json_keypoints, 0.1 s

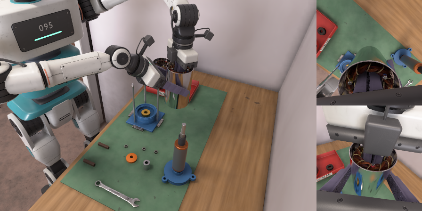R 558 225 260, 36 72 -59, 89 -45 0, 91. L 558 225 245, 0 -1 -100, 89 -46 0, 3. Base. Camera 925 -343 737, -47 59 -65, 77 64 2
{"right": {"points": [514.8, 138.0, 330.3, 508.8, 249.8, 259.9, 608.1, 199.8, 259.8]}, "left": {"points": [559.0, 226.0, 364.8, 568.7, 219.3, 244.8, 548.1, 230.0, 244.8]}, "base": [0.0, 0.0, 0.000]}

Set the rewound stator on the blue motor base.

{"right": {"points": [500.8, 132.6, 373.7, 498.2, 243.2, 305.2, 589.0, 199.3, 305.1]}, "left": {"points": [544.0, 223.2, 405.3, 558.9, 215.7, 285.3, 528.5, 230.9, 285.4]}}
